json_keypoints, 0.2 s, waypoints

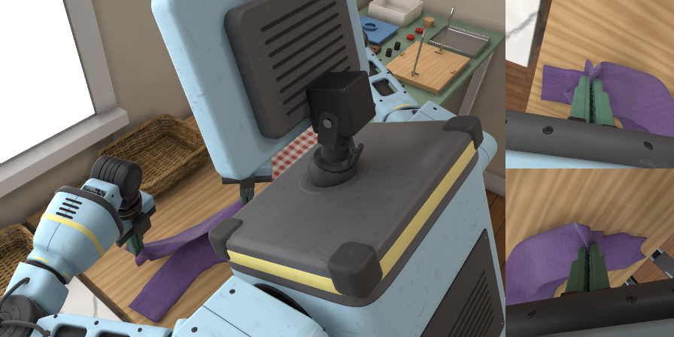R 390 -133 902, -1 0 -100, -72 -69 1, 3. L 483 126 901, 0 0 -100, 17 -99 0, 4. Base. Camera -99 432 1687, 47 -57 -68, -77 -64 0
{"right": {"points": [391.6, -132.7, 1022.5, 398.7, -124.6, 902.4, 381.8, -140.6, 902.6]}, "left": {"points": [482.1, 126.4, 1020.8, 484.6, 114.5, 900.8, 480.6, 137.7, 900.7]}, "base": [0.0, 0.0, 0.000]}

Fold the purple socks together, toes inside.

{"right": {"points": [358.0, -122.4, 988.7, 363.8, -115.3, 868.6, 348.6, -129.4, 868.8]}, "left": {"points": [450.8, 135.6, 987.4, 452.7, 124.6, 867.4, 449.1, 147.4, 867.4]}, "base": [-0.1, -0.2, 0.000]}
